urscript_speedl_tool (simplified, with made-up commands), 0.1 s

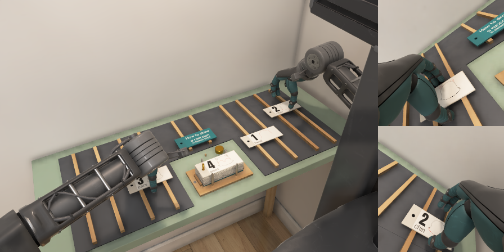R 273 597 844, -1 100 2, -41 -2 91, 61, tips 15 9 124, 24 85 126, 6 85 125, -10 41 66. L -144 629 556, -1 100 3, 41 3 -91, 62, tips 15 -8 125, 24 -85 126, 7 -85 126, -10 -40 66. Base. Camera 1469, -4 63 77, 100 6 0

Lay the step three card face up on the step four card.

right: speedl(in_tool([0.000, 0.000, 0.000, 0.00, 0.00, 0.00]), a=5)
right: rq_move(91)
right: set_thumb([0.000, 0.000, 0.000])
right: set_index([0.000, 0.000, 0.000])
right: set_middle([0.000, 0.000, 0.000])
right: set_ring([0.000, 0.000, 0.000])
left: speedl(in_tool([0.000, 0.000, 0.000, 0.00, 0.00, 0.00]), a=5)
left: rq_move(108)
left: set_thumb([-0.001, -0.051, 0.000])
left: set_index([0.000, 0.048, 0.000])
left: set_middle([0.000, 0.063, 0.000])
left: set_ring([0.000, 0.000, 0.000])
set_base([0.000, 0.000, 0.00])
